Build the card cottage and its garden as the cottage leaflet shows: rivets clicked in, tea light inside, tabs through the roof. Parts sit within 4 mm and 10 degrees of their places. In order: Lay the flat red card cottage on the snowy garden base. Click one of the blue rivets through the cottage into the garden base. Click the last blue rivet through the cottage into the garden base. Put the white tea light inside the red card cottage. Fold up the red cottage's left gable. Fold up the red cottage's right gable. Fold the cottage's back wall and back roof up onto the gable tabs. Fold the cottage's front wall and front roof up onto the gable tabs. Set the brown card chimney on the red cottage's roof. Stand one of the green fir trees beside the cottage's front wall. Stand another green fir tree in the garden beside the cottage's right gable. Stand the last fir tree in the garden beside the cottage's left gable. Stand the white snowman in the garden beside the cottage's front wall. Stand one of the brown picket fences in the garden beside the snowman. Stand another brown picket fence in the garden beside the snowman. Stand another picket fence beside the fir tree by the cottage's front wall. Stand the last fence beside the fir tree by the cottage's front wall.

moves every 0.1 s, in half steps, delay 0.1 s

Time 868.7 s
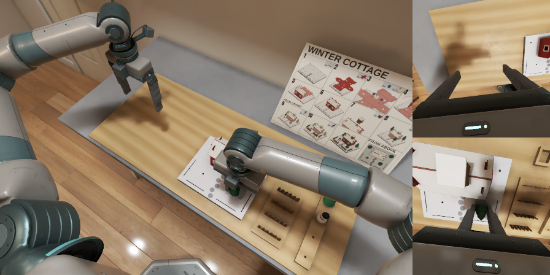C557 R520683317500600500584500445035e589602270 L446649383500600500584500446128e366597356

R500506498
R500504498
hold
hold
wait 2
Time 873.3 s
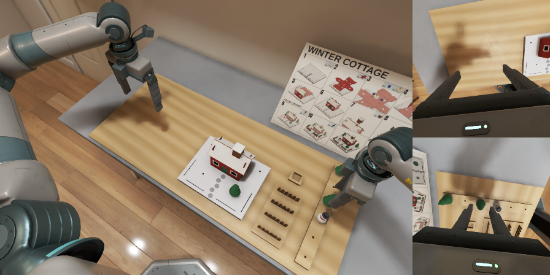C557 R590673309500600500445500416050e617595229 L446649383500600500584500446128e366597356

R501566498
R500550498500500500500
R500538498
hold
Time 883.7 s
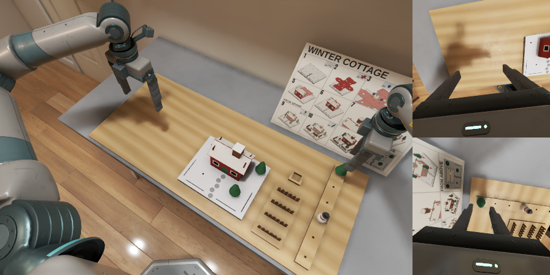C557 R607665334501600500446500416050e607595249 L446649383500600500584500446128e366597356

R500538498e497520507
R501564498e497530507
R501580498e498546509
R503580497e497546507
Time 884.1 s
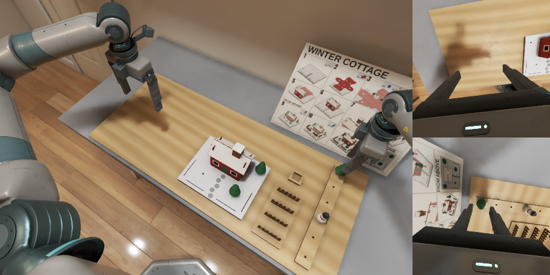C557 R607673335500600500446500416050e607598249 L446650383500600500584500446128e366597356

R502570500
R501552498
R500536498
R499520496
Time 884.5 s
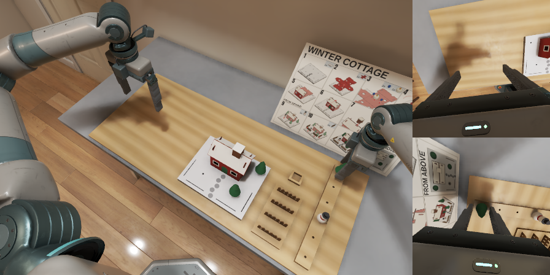C557 R607683335500600500446500416050e607603250 L446649383500600500584500446128e366597356

R500510498
hold
hold
hold
R499498496500500502497
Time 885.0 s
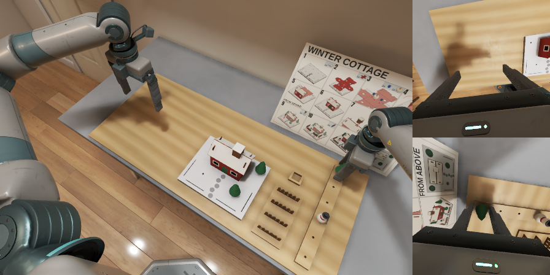C557 R607684335501600500446500416050e607604250 L446649383500600500584500446128e366597356

hold
R501498496500500500497
hold
R500498498502500500497
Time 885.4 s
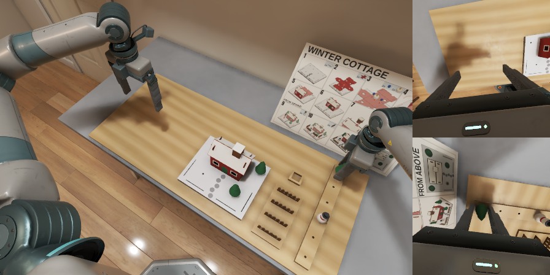C557 R607684335500600500446500416044e607604250 L446649383500600500584500446128e366597356

R500498498
R500498498500500500497
R501498498500500500500
R500498498500500500497
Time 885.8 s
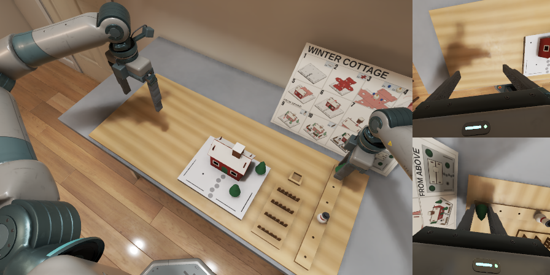C557 R607684335500600500446500416038e607604250 L446649383500600500584500446128e366597356

hold
R500498498500500500497
hold
R500498498500500500497
hold
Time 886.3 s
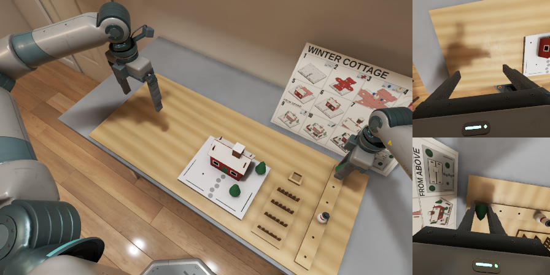C557 R607684335500600500446500416035e607604250 L446649383500600500584500446128e366597356

R500498498502500500497
hold
hold
hold
R499474496
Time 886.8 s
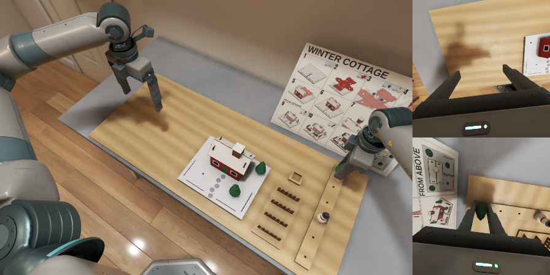C557 R607684335500600500446501416035e607604250 L446649383500600500584500446128e366597356

R495450497
R474430502
R446430508
R410442519
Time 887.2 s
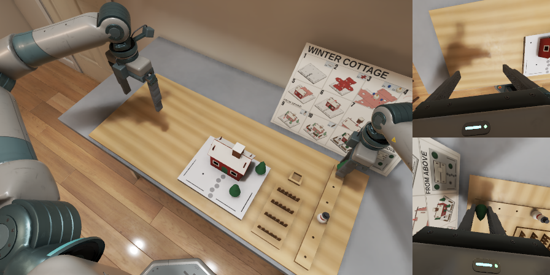C557 R605677335500600501446501416035e607600250 L446649383500600500584500446128e366597356

R381456528
R362466532
R353470532
R349472531
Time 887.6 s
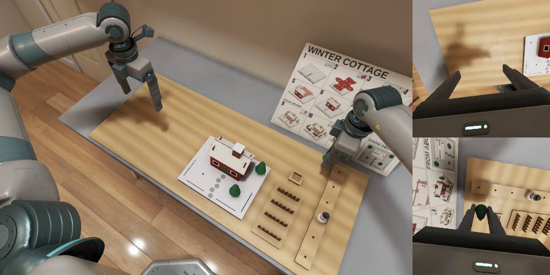C557 R587670340501600501446501416035e601596257 L446649383500600500584500446128e366597356

R349472531
R350472533
R350472533e424480571
R350474533e418480570
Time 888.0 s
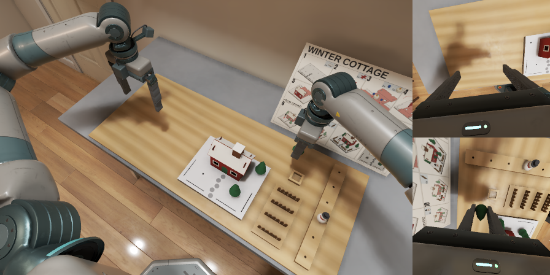C557 R563666346501600501446501416035e592593267 L446649383500600500584500446128e366597356

R350474533
R350474533
R350472533
R349472531
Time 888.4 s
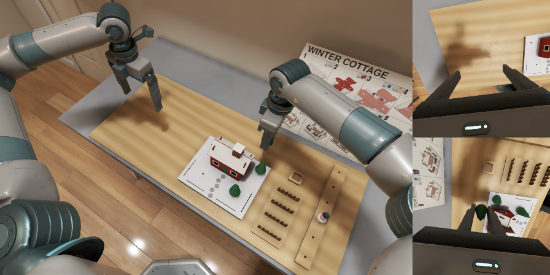C557 R540662352501600500446501416035e578589277 L446650383500600500584500446128e366597356

R349474531
R351474530
R357480531500500502500
R383502525
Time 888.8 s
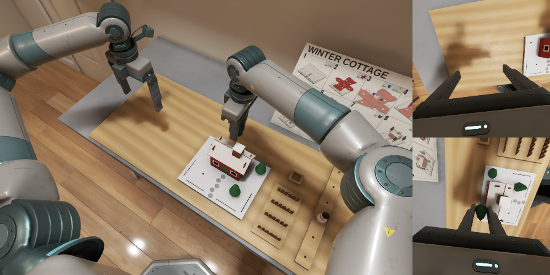C557 R516658357501600500446500416035e561588287 L446649383500600500584500446128e366597356

R412532518
R449576510
R474608504
R489612498
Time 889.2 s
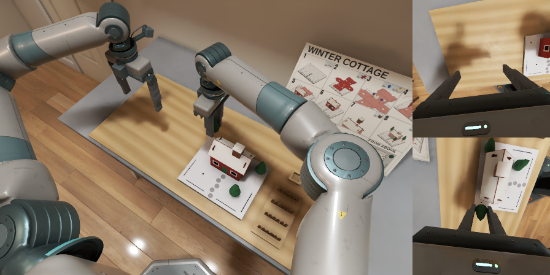C557 R503665361500600500445500416035e551594291 L446649383500600500584500446128e366597356

R498596499
R499560496
hold
hold
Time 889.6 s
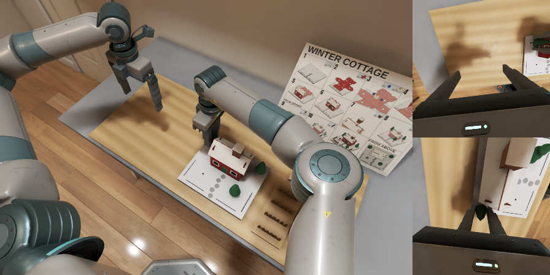C557 R502679361500600500446500416035e551601292 L446649383500600500584500446128e366597356

hold
R501500498
hold
hold
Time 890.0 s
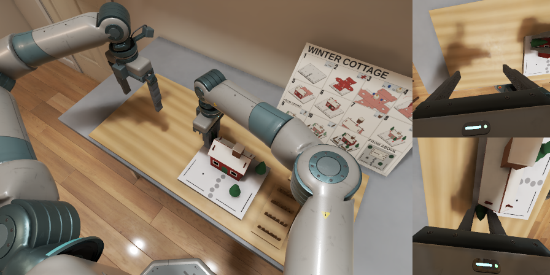C557 R502680361500600500446500416035e551601292 L446649383500600500584500446128e366597356

hold
R501500498
R502504500500500498500
R502508500
R500510500
R500512498
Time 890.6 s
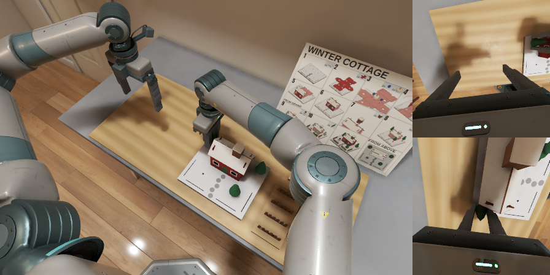C557 R502681361500600500446500416035e551602292 L446649383500600500584500446128e366597356

R500512498
R501510498
R501510498
hold
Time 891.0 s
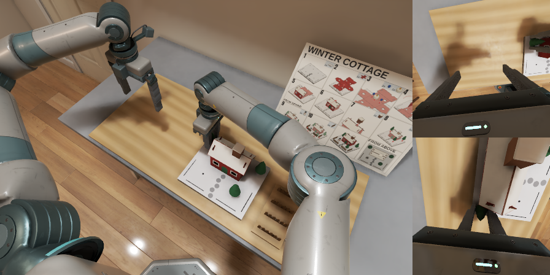C557 R502683361501600500446500416035e550603292 L446649383500600500584500446128e366597356

R500504498
hold
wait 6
R500502498500500500510
hold
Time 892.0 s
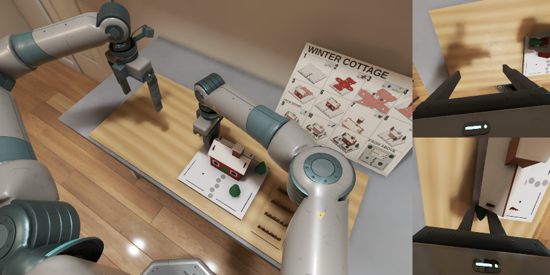C557 R502684361501600500446500416035e550603292 L446649383500600500584500446128e366597356

hold
hold
hold
hold
R501474498
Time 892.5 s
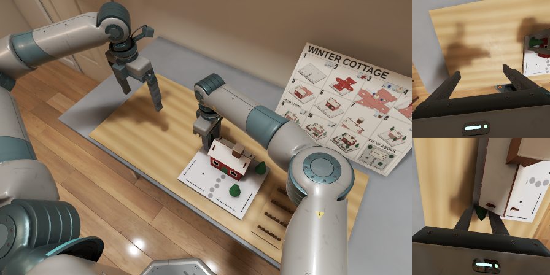C557 R502684361501600500445500416045e550604292 L446649383500600500584500446128e366597356

R501446496
R501408496
R501380496
R504360493500498500500
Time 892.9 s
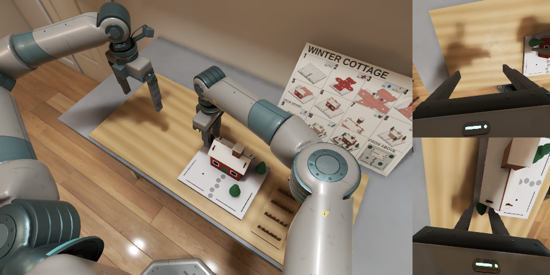C557 R502673361501600500446500416045e551597292 L446649383500600500584500446128e366597356

R512354489500494500500
R531362472500482500500
R553382453500470500500
R581418432500456500500
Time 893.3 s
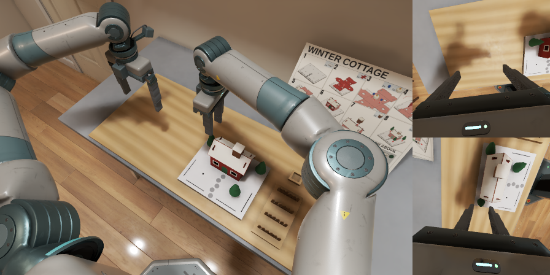C557 R506652358501600500452501412045e555585288 L446650383500600500584500446128e366597356

R600456417500444500500
R612488408498438500500
R618508405498434500500
R619520403498434500500
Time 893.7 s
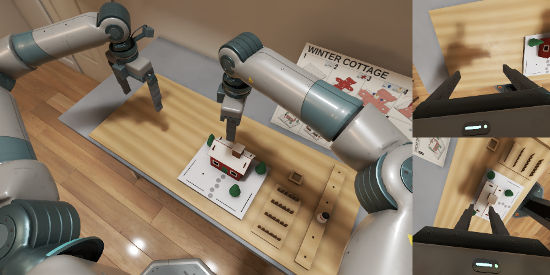C557 R522647346501600501481501402045e575582278 L446649383500600500584500446128e366597356

R619524403498434500500e620522415
R617526403498434500500
R617524403498434500497
R617526403498434499500
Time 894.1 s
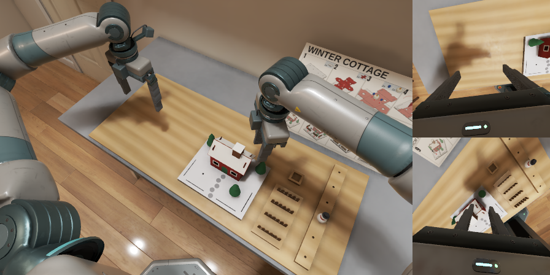C557 R540651331500600501517501402042e594585263 L446649383500600500584500446128e366597356

R619526403498434499500
R619524403498434499500
R617524403498434500500
R617526403498434500500e574530384
